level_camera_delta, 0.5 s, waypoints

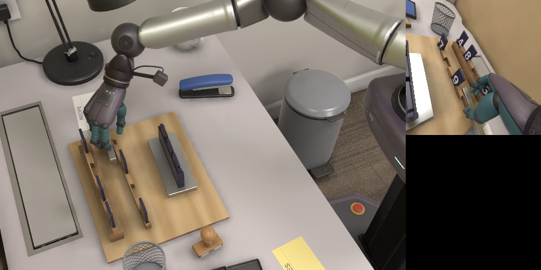R -206 945 757, -2 100 1, -51 -1 -86, 36, tips 15 21 124, 24 72 125, 6 72 125, -10 40 66, -21 39 59. Base. Camera 1006, 1 78 63, 100 -1 0

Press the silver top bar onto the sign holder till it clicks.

R477496546498547499489t500506499i499494499m500495499r500500500l500500499 B500500500
